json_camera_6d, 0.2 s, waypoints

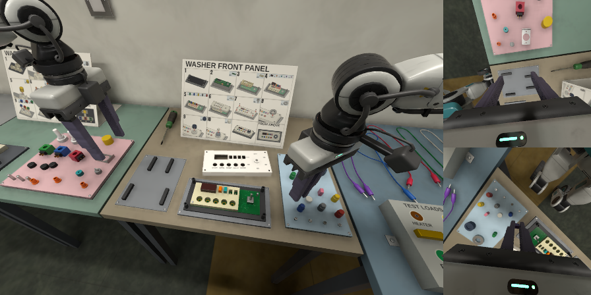R 179 105 401, 1 71 70, -90 31 -30, 13. L -289 -12 443, 0 71 70, 14 -70 70, 77. Base. Camera 451, 0 -71 -70
{"right": {"position": [0.179, 0.105, 0.401], "rotation": [0.436, 0.631, -0.642, -0.900, 0.311, -0.305], "gripper": 0.013}, "left": {"position": [-0.289, -0.012, 0.443], "rotation": [-0.990, -0.100, 0.100, 0.141, -0.695, 0.705], "gripper": 0.077}, "base": [0.000, 0.000, 0.000]}

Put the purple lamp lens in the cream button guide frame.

{"right": {"position": [0.126, 0.093, 0.412], "rotation": [0.717, 0.492, -0.494, -0.697, 0.505, -0.510], "gripper": 0.010}, "left": {"position": [-0.289, -0.012, 0.443], "rotation": [-0.990, -0.098, 0.102, 0.141, -0.695, 0.705], "gripper": 0.077}, "base": [0.000, 0.000, 0.000]}
